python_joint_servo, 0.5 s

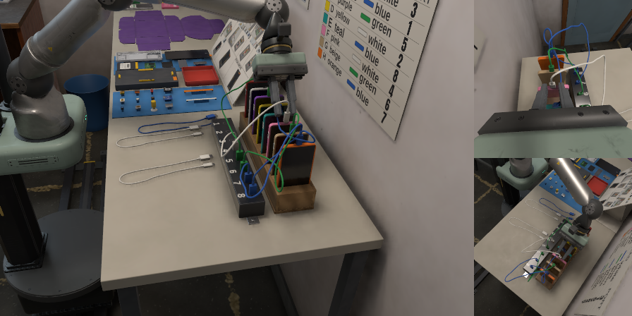R joints 27 42 8 59 -51 69 -96, 627 -407 182, -2 -71 -71, -100 2 1, 22. Torso joints 361. Base. Camera 335 -1148 621, 20 78 -59, 97 -22 4
arm.servo_j([0.472, 0.732, 0.142, 1.029, -0.892, 1.213, -1.679])
arm.gripper.move(0.022)
torso.move(0.361)
base.move(0.000, 0.000, 0.000)

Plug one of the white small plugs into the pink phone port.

arm.servo_j([0.541, 0.797, 0.218, 0.825, -0.742, 1.345, -1.850])
